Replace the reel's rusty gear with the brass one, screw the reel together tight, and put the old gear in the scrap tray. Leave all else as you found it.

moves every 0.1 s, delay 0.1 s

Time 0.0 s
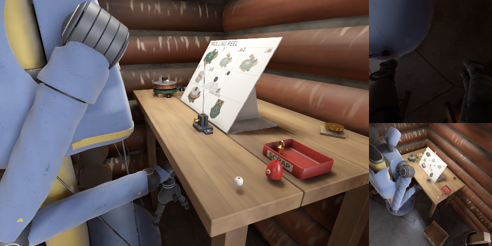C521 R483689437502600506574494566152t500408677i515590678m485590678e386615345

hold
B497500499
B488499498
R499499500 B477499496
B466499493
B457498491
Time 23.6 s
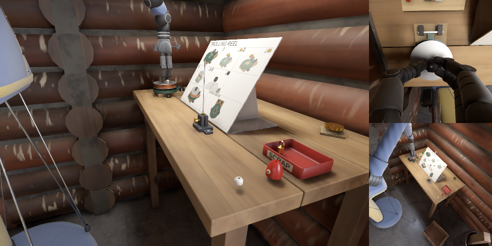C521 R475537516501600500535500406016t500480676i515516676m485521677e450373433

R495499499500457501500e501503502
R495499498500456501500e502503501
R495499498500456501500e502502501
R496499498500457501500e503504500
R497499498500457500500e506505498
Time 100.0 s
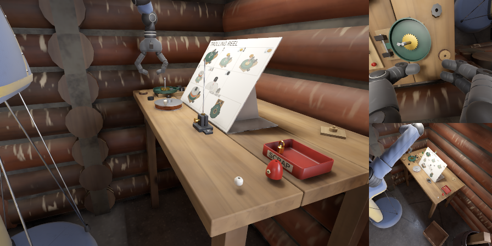C521 R455537524499600500403499474045t500466659i515533660m485533661e473399428

R485511499501467500500
R486512498501467500500
R487513497501467500500e490495509
R488513496500467500500e496503507
R489513496500467500500e503511504
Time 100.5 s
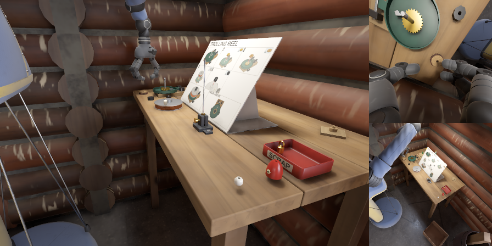C521 R448544523500600500437500422045t500466659i515533660m485533661e468397432

R488515496501467500500e508517502
R490513496501470500500e507515501
R492511496500475500500e502510503
R494506497500483500500
R496502499
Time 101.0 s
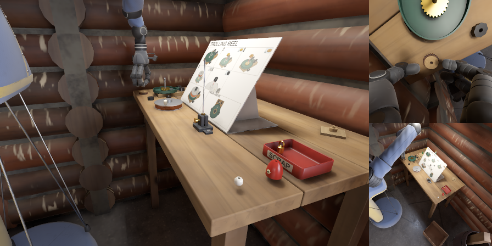C521 R444550521499600500482500402045t500466659i515533660m485533661e470402434

hold
R499499500500500500500
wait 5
R499499499
hold
hold
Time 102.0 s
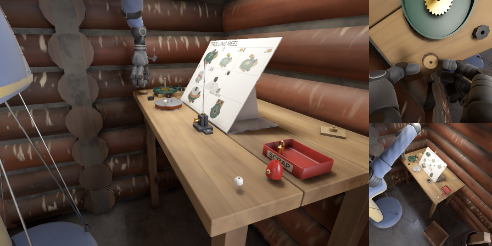C521 R444551521499600500483500401045t500466659i515533660m485533661e470402434

hold
R499508501500500499500e506515502
R499516503e511529504
R500518502e510529504
R500514501e504517504
R499507500
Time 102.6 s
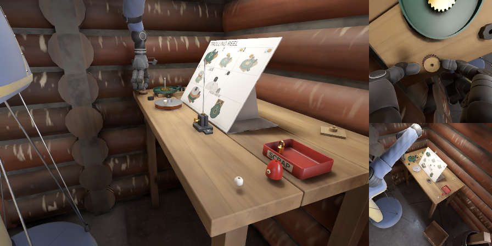C521 R444556522500600500483500401045t500466659i515533660m485533661e473410435

R498501500
hold
hold
Rt500506499i500496500m500495499
Rt500514499i500488500m500487499
